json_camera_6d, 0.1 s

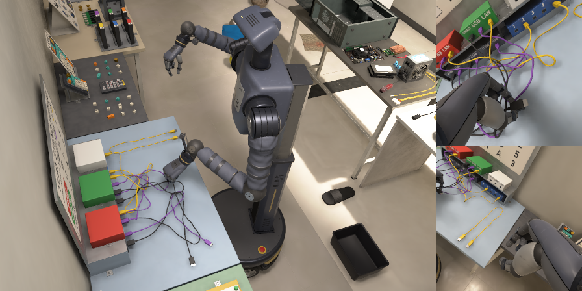R -219 -366 1855, 4 79 62, -84 36 -40, 12, tips 15 27 125, 15 66 126, 6 43 74, -10 40 66, -21 39 59. L -215 150 1706, -9 62 78, 89 -30 34, 6, tips 14 -32 125, 18 -60 127, 7 -45 63, -10 -43 56, -22 -42 51. Base. Camera 1423, 5 -67 -74
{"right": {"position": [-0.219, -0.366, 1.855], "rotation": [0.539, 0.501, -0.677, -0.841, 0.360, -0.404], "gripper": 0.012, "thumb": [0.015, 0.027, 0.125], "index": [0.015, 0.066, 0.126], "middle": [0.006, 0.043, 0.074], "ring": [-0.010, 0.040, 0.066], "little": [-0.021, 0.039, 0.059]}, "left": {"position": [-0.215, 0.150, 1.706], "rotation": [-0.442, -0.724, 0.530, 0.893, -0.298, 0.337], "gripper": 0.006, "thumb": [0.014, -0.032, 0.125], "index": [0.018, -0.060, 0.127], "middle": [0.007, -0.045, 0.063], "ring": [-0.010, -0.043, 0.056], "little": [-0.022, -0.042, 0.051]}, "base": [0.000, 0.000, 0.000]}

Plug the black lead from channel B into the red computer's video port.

{"right": {"position": [-0.219, -0.366, 1.855], "rotation": [0.539, 0.501, -0.677, -0.841, 0.360, -0.404], "gripper": 0.012, "thumb": [0.015, 0.027, 0.125], "index": [0.014, 0.067, 0.126], "middle": [0.006, 0.044, 0.074], "ring": [-0.010, 0.040, 0.066], "little": [-0.021, 0.039, 0.059]}, "left": {"position": [-0.215, 0.150, 1.706], "rotation": [-0.442, -0.723, 0.530, 0.893, -0.298, 0.337], "gripper": 0.000, "thumb": [0.017, -0.051, 0.118], "index": [0.019, -0.040, 0.118], "middle": [0.007, -0.044, 0.063], "ring": [-0.010, -0.043, 0.056], "little": [-0.021, -0.042, 0.051]}, "base": [0.000, 0.000, -0.001]}
